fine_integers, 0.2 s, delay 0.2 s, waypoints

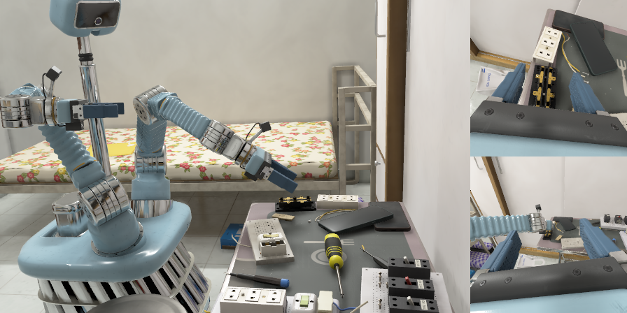R 203 -351 305, 96 26 -7, 27 -96 10, 94. L 594 -217 75, 82 6 -57, 7 -100 1, 71. Camera 671 -1383 474, -18 95 -27, 98 16 -7
20277,-35117,30456,-21850,-4049,-20635,9400,59399,-21739,7539,-27568,-1078,-14454,7100

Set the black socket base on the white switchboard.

20308,-35112,30435,-21840,-4067,-20652,9400,59148,-21917,7483,-27507,-1183,-14367,7100
